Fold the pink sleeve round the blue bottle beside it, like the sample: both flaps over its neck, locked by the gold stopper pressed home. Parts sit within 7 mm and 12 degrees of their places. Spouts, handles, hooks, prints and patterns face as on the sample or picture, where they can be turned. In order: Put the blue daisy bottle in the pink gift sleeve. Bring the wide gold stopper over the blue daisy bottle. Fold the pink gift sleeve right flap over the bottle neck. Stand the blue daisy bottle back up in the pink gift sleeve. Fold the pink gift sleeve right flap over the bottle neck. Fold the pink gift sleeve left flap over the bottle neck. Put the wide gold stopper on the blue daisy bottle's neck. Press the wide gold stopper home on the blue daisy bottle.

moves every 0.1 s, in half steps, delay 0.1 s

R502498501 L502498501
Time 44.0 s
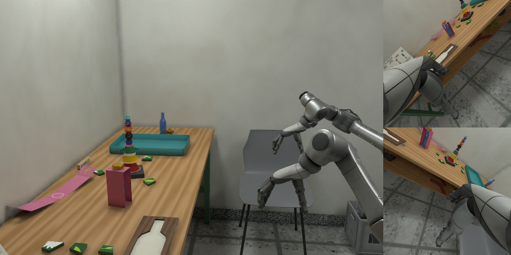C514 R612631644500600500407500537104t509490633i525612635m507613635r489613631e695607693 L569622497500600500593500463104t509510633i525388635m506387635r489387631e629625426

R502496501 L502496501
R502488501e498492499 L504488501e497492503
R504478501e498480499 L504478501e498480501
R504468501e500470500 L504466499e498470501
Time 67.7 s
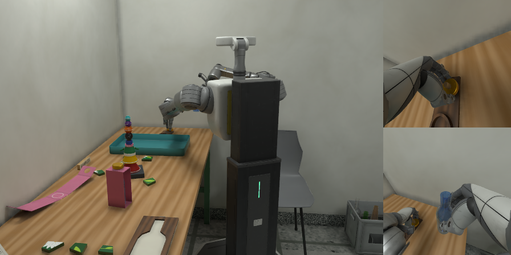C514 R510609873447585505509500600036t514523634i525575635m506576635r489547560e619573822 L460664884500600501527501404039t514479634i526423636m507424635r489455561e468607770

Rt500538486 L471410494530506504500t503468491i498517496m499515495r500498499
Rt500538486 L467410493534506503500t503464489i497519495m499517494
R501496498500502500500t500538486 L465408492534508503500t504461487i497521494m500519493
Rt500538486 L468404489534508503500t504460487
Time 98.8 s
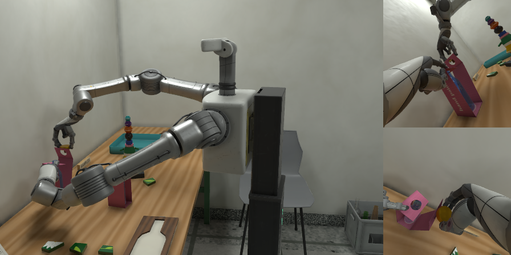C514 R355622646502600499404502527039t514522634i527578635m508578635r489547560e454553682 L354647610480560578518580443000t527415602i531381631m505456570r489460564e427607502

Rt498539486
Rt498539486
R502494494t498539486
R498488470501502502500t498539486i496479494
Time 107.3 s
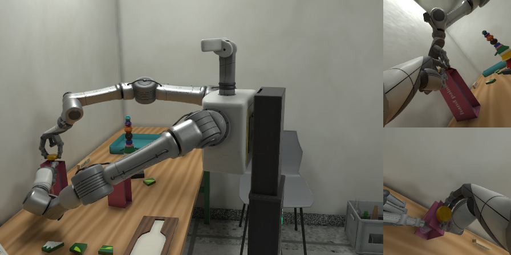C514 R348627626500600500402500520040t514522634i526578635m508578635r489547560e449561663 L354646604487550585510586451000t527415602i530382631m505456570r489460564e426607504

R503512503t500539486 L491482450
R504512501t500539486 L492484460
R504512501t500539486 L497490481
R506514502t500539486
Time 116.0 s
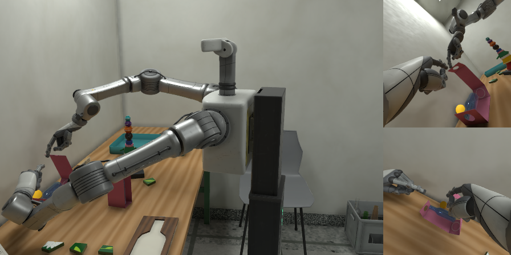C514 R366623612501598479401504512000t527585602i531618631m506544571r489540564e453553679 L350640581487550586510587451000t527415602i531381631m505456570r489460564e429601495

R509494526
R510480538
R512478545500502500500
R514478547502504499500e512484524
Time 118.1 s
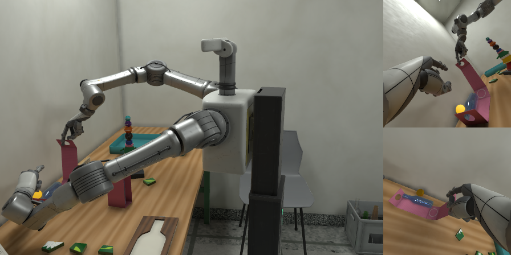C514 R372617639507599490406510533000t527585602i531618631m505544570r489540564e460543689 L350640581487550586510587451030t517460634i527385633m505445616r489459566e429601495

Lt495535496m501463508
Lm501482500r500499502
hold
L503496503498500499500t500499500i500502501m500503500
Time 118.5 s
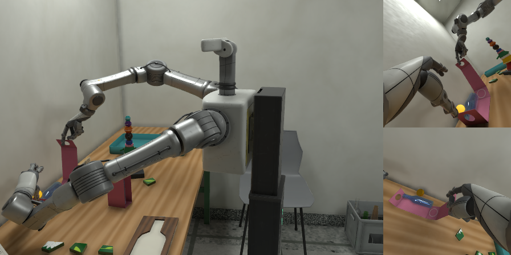C514 R372617639507599490406510533000t527585602i531618631m505544570r489540564e460543689 L350640581487550586510587451104t509509633i525388635m507390636r489457571e429601495

L495496509493498494500t501494501i500505501m500511500
L484496518487494486500t501491501i500508501m500511500
L473496528481492480500t502490500i500509500m500510500
L470494533478488475500t502491500i500509500m500509500
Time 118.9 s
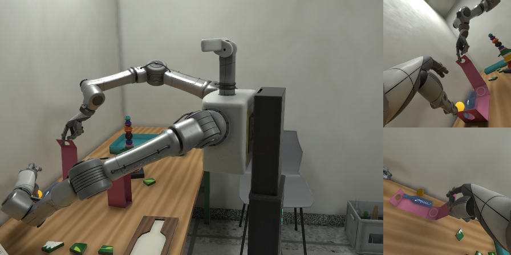C514 R372617639507599490406510533000t527585602i531618631m505544570r489540564e460543689 L347640583489556582517582446088t510501634i525395636m507400635r489457571e428599496

L471496537477484473500t501492500i500509500m500510500
L475498539477482473500t501492500i500509500m500505500
L480500542480482474500t500501500i500503500m500501500
L486502544483478472500t500492500i500501500m500505499r500500499
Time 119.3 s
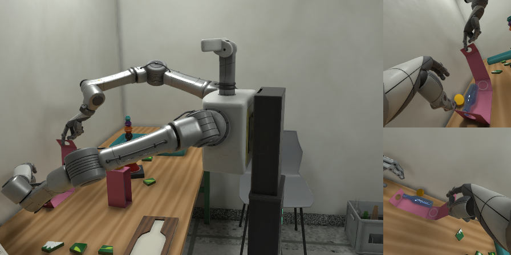C514 R372617639507599490406510533000t527585602i531618631m505544570r489540564e460543689 L341641590494571570539567436066t512491634i525407636m507410636r489457571e423592500

L489504545485476473500t500501500i500499500m500502500r501500500
L494506544484474475500t500498499i500502499r500500501
L498506545486474475500t500499499r500500501
L501506546488472476500i500503500
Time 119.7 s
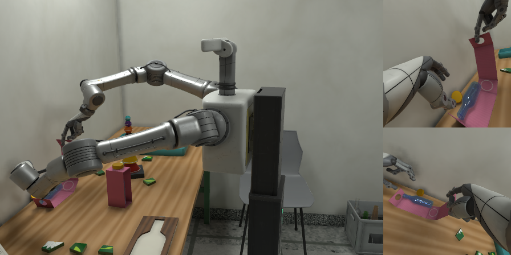C514 R372617639507599490406510533000t527585602i531618631m505544570r489540564e460543689 L338643600498579561562549439063t512489634i525408635m507412635r489457572e421586505

L505510547490470476500t500490500i500504500m500504499r500500499
L507510548492470477500t500499500i500502500m500499500
L509510548494470477500
L511510549493468479500m500498500
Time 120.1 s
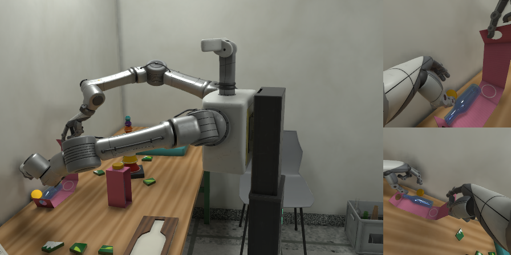C514 R372617639507599490406510533000t527585602i531618631m505544570r489540564e460543689 L339646609500583556582532452056t513484634i525412635m507412635r489457571e419585509

L515512548493468479500
L518512547493468479500
L518514547495468482500
L520512547495468482500
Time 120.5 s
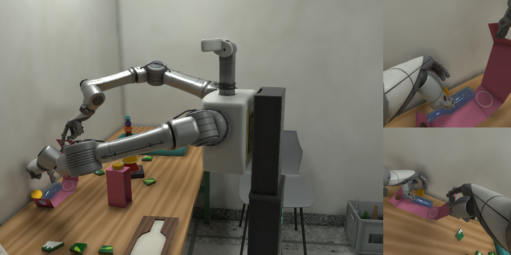C514 R372617639507599490406510533000t527585602i531618631m505544570r489540564e460543689 L341649619501585552595516472059t512487634i525411635m507411635r489457571e418590515

L518510540496472484500
L514506531497478489500
L510504517498488493500
hold
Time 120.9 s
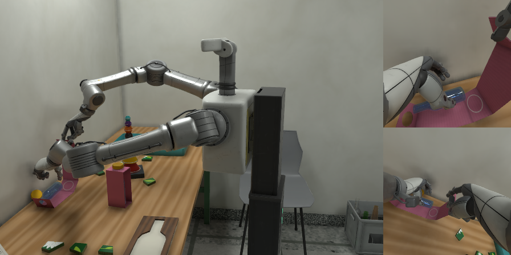C514 R372617640507599490406510533000t527585602i531618631m505544570r489540564e460543689 L344651627501586551599505490059t512487634i525411635m507411635r489457571e417595523

L502498501
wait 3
L502498501
hold
hold
L502514499
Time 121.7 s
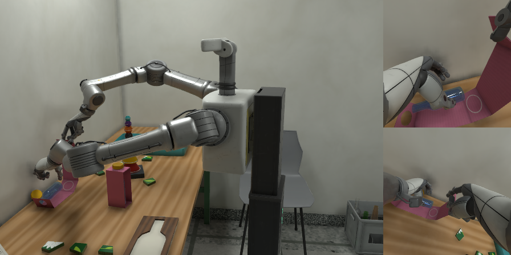C514 R372617639507599490406510533000t527585602i531618631m505544570r489540564e460543689 L344651627501586550599505490059t512487634i525411635m507411635r489457571e417595524

L502530499
L502546499
L504550501
L512538501
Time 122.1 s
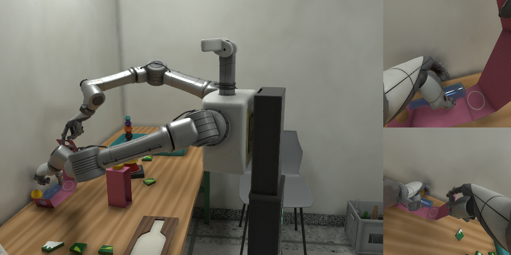C514 R372617639507599490406510533000t527585602i531618631m505544570r489540564e460543689 L344659627501586550599504490059t512487634i525411635m507411635r489457571e417599525

L521522500
L524508496
L526502497
L525498499e499498496
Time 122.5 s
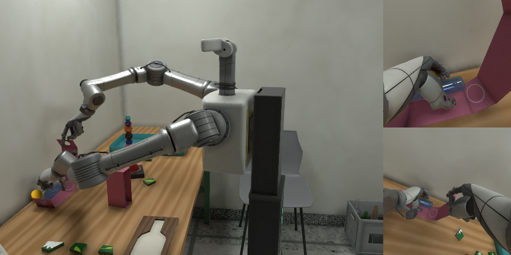C514 R372617639507599490406510533000t527585602i531618631m505544570r489540564e460543689 L348664627501586550599505490059t512487634i525411635m507411635r489457571e419604524

L526498497e500498494
L520498489
L512500480500502500500
L501502473
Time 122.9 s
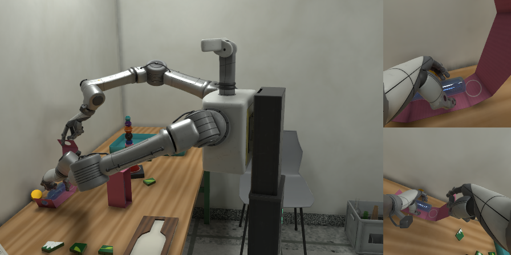C514 R372617640507599490406510533000t527585602i531618631m505544570r489540564e460543689 L352664625501586550599505491059t512487634i525411635m507411635r489457571e420604521

L494506471
L491510474
L493510481
L496506491
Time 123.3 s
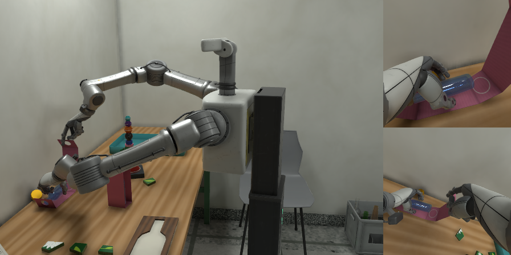C514 R372617639507599490406510533000t527585602i531618631m505544570r489540564e460543689 L350666619501586550599505490059t512487634i525411635m507411635r489457571e421604517

hold
hold
hold
L500498500500498500500t501496500i500503500m500503500
L496500499500494500500t501495500i500505500m500505500
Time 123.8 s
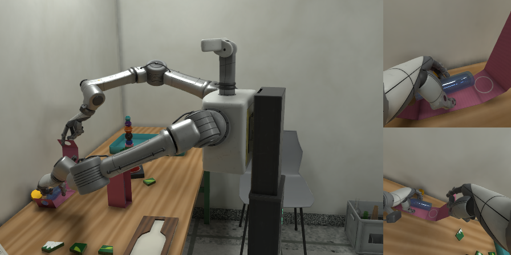C514 R372617639507599490406510533000t527585602i531618631m505544570r489540564e460543689 L349666618501586550599505490059t512487634i525411635m507411635r489457571e421605516

L496500499t501495500
L496500499t501496500i500505500m500505500
Lt501497500i500505500m500505500
Lt500497500i500505500m500505500
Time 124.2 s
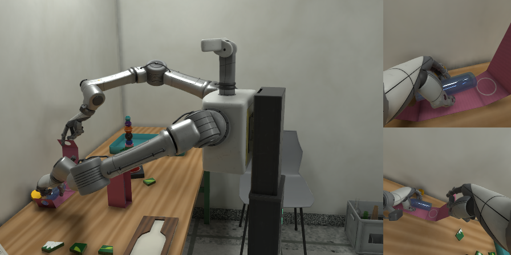C514 R372617639507599490406510533000t527585602i531618631m505544570r489540564e460543689 L348667618500586551600504492047t513481634i525417635m507418635r489457571e421606517

L502496501t500497500i500505500m500505500
Lt501497500i500505500m500505500
Lt500499500i500501500m501500500
Lt501485497i500506498m500505498r500500499
Lt503470492i499513496m499512495r500500497
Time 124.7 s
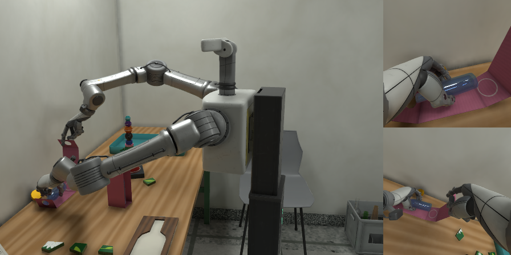C514 R372617639507599490406510533000t527585602i531618631m505544570r489540564e460543689 L348667618500586551600504492042t514480634i525422636m507422635r489457571e421606517

Lt504461487i498519495m499518493r500500497
Lt504463488r500500497
Lt504462487i498520495m499519493r500500497
L502496501t504462487r500500497
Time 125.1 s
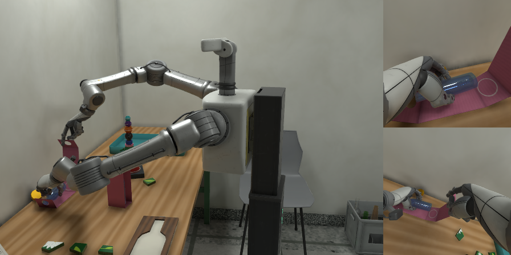C514 R372617639507599490406510533000t527585602i531618631m505544570r489540564e460543689 L348667618500586551600504492038t514477633i525422635m507423635r489457568e421606517

L502486501t504462487r500500497
L504472501t504462487m500518494r500499497
L504460501t504461487r500499497
L504454501t504461487e490466499
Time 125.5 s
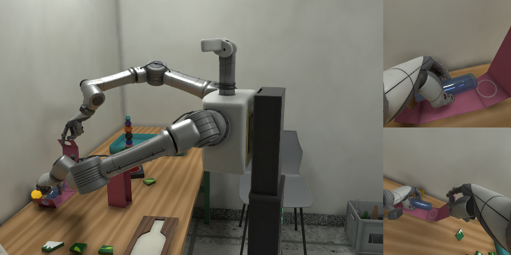C514 R372617639507599490406510533000t527585602i531618631m505544570r489540564e460543689 L348664618500586550600505492038t514478634i526423635m507423635r489456564e421604516

L502456501t504461487r500499498
L502464501t504462487
L504482501t504462486r500498499
Lt504462486
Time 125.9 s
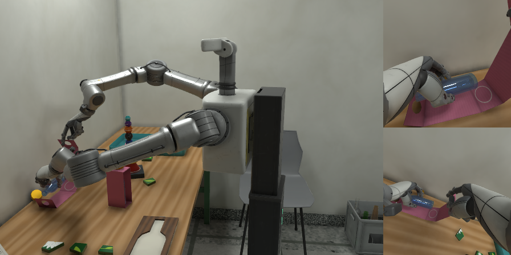C514 R372617639507599490406510533000t527585602i531618631m505544570r489540564e460543689 L348656618500586550600505493038t514477634i526423635m507423635r489455561e420598515

Lt504462486
Lt504462487
L502496501499502502500t504462487
L502494501496508505500t504462487
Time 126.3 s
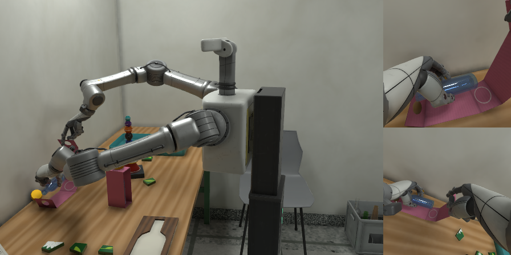C514 R372617639507599490406510533000t527585602i531618631m505544570r489540564e460543689 L348656618500586550600505492038t514477634i526423635m507423635r489453560e419598515

L500492500495516509500t504462486
L498490499494524513500t504462486
L498490501493530517500t504462487
L499488502493530519500t504462487
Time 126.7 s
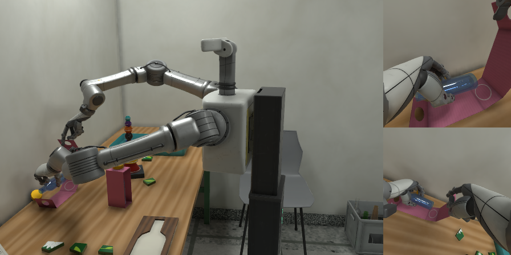C514 R372617639507599490406510533000t527585602i531618631m505544570r489540564e460543689 L347655618500588547597512478038t514477634i526423635m507423635r489453560e419596514

L501488502492530521500t504462486
L501488502490530520500t504462486
L503488503490530522500t504462486
L505486505492530523500t504462487
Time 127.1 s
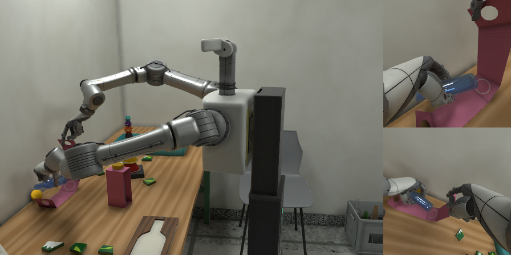C514 R372617639507599490406510533000t527585602i531618631m505544570r489540564e460543689 L346653618496591541587523456038t514477634i526423635m507423635r489453560e418592514

L505490505492530523500t504462487
L507490506492528523500t504462487
L509488507492528523500t504462486
L510488507490528522500t504462486
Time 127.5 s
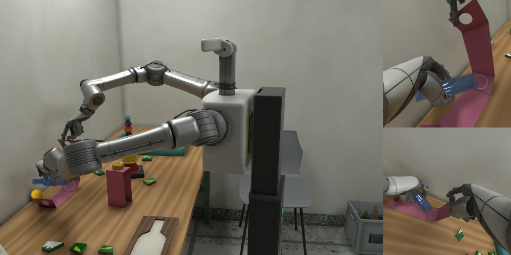C514 R372617639507599490406510533000t527585602i531618631m505544570r489540564e460543689 L347651619489592537570533437038t514477634i526423635m507423635r489453560e418590514

L510488507489526524500t504462486
L512488508491526524500t504462487
L512488508491526524500t504462487
L512488508491526524500t504462486
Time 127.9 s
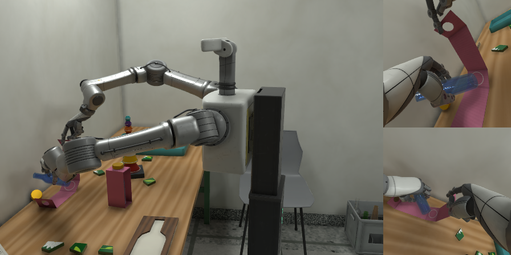C514 R372617639507599490406510533000t527585602i531618631m505544570r489540564e460543689 L348650620479592533549539422038t514477634i526423635m507423635r489453560e418587514

L514490508491526524500t504462486
L516490509492526527500t504462486
L516490509492526527500t504462487
L516490509490524526500t505462487
